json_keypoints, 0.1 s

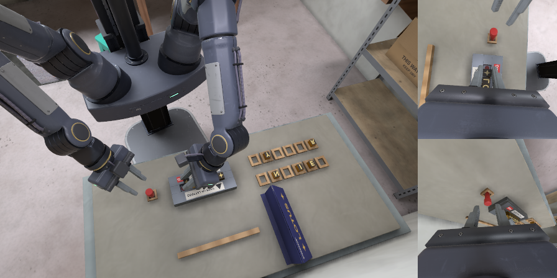R 454 -172 97, 39 31 -87, -62 79 0, 36. L 508 -47 86, -10 -52 -85, -98 20 0, 20. Base. Camera 726 -86 723, -43 23 -88, 47 88 0
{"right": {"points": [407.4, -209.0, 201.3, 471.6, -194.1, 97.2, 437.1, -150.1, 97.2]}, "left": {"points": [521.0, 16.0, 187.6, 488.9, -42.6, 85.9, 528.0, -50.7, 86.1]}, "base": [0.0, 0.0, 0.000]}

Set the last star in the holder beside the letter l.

{"right": {"points": [412.6, -205.0, 191.7, 476.8, -190.1, 87.6, 442.2, -146.1, 87.6]}, "left": {"points": [520.7, 15.3, 184.0, 498.3, -45.3, 82.4, 517.9, -49.3, 82.4]}, "base": [-0.1, 0.1, 0.000]}
